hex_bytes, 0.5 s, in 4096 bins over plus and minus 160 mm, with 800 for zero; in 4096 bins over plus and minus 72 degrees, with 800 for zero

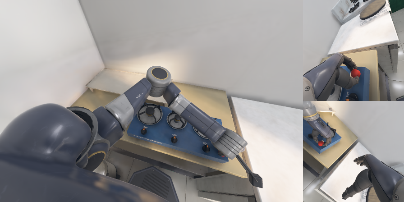R 530 383 -35, 0 100 0, 14 0 99, 96, tips 15 -12 123, 21 106 124, 4 106 125, -13 107 122, -28 104 102. L 341 521 119, -1 100 1, -95 0 -30, 21, tips 16 -28 124, 23 -63 125, 6 -64 125, -10 -43 56, -22 -42 51. Base. Head 28 50. Camera 608, 0 77 64, 100 0 0

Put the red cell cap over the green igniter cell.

80080080080080080000080080080080080080080080080080080080080080080080180B8067F8801C53F00800800800800800800800800800800800800800800800800800800800800
